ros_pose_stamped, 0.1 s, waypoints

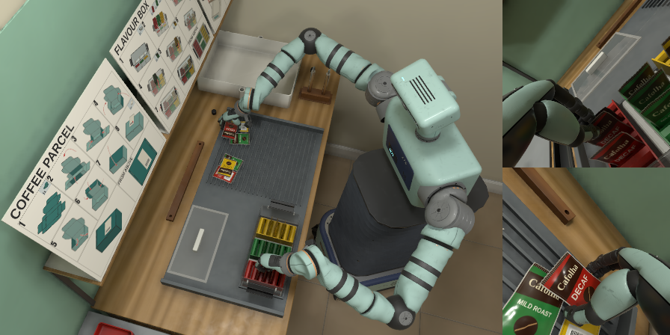R 595 -388 29, -11 6 -99, 87 -47 -12, 48, tips 13 15 105, 18 76 106, 4 76 106. L 615 208 109, 11 -3 -99, -88 47 -11, 0, tips 12 -33 104, 17 -44 106, 4 -44 106. Base. Camera 781 581 1343, -14 -50 -85, -97 23 2
right_pose: {position: {x: 0.5953, y: -0.3882, z: 0.0285}, orientation: {x: -0.857, y: -0.512, z: 0.031, w: 0.053}}
right_gripper: {position: 0.0482}
right_thumb: {thumb_x: 0.0129, thumb_y: 0.0151, thumb_z: 0.1049}
right_index: {index_x: 0.0178, index_y: 0.0758, index_z: 0.1059}
right_middle: {middle_x: 0.0039, middle_y: 0.0760, middle_z: 0.1055}
left_pose: {position: {x: 0.6151, y: 0.2078, z: 0.1086}, orientation: {x: -0.514, y: 0.856, z: -0.040, w: 0.039}}
left_gripper: {position: 0.0000}
left_thumb: {thumb_x: 0.0119, thumb_y: -0.0327, thumb_z: 0.1043}
left_index: {index_x: 0.0172, index_y: -0.0438, index_z: 0.1057}
left_middle: {middle_x: 0.0035, middle_y: -0.0443, middle_z: 0.1057}
base: {forward: 0.0000, left: 0.0000, turn_left: 0.000}

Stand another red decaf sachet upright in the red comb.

right_pose: {position: {x: 0.5988, y: -0.3911, z: 0.0285}, orientation: {x: -0.856, y: -0.512, z: 0.034, w: 0.062}}
right_gripper: {position: 0.0350}
right_thumb: {thumb_x: 0.0129, thumb_y: 0.0159, thumb_z: 0.1048}
right_index: {index_x: 0.0177, index_y: 0.0641, index_z: 0.1057}
right_middle: {middle_x: 0.0034, middle_y: 0.0660, middle_z: 0.1056}
left_pose: {position: {x: 0.6142, y: 0.2069, z: 0.1083}, orientation: {x: -0.515, y: 0.856, z: -0.041, w: 0.035}}
left_thumb: {thumb_x: 0.0135, thumb_y: -0.0421, thumb_z: 0.1014}
left_index: {index_x: 0.0168, index_y: -0.0373, index_z: 0.1030}
left_middle: {middle_x: 0.0039, middle_y: -0.0411, middle_z: 0.1037}
base: {forward: 0.0001, left: -0.0001, turn_left: 0.000}
